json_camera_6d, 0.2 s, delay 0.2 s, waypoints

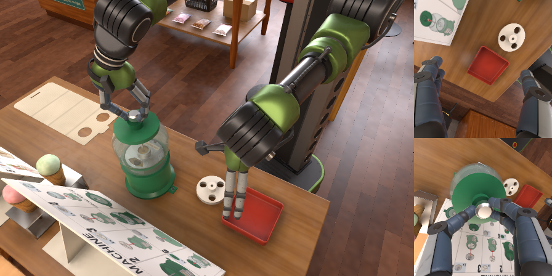R -172 -55 664, 18 65 74, 98 -11 -14, 18, tips 0 -18 144, 12 17 146, -12 16 145. L 57 99 632, -5 69 72, 8 -72 70, 126, tips 0 75 145, 12 -74 147, -12 -74 147. Base. Camera 1502, 0 -67 -75
{"right": {"position": [-0.172, -0.055, 0.664], "rotation": [0.009, -0.751, 0.661, 0.984, -0.110, -0.138], "gripper": 0.018, "thumb": [0.000, -0.018, 0.144], "index": [0.012, 0.017, 0.146], "middle": [-0.012, 0.016, 0.145]}, "left": {"position": [0.057, 0.099, 0.632], "rotation": [-0.996, -0.087, 0.018, 0.075, -0.715, 0.695], "gripper": 0.126, "thumb": [0.000, 0.075, 0.145], "index": [0.012, -0.074, 0.147], "middle": [-0.012, -0.074, 0.147]}, "base": [0.000, 0.000, 0.000]}

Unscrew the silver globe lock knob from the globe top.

{"right": {"position": [-0.172, -0.055, 0.661], "rotation": [-0.794, -0.457, 0.401, 0.600, -0.693, 0.400], "gripper": 0.003, "thumb": [0.000, 0.014, 0.126], "index": [0.012, -0.011, 0.133], "middle": [-0.012, -0.010, 0.133]}, "left": {"position": [0.058, 0.099, 0.632], "rotation": [-0.996, -0.088, 0.017, 0.075, -0.714, 0.696], "gripper": 0.126, "thumb": [0.000, 0.075, 0.145], "index": [0.012, -0.074, 0.147], "middle": [-0.012, -0.074, 0.147]}, "base": [0.000, 0.000, 0.000]}
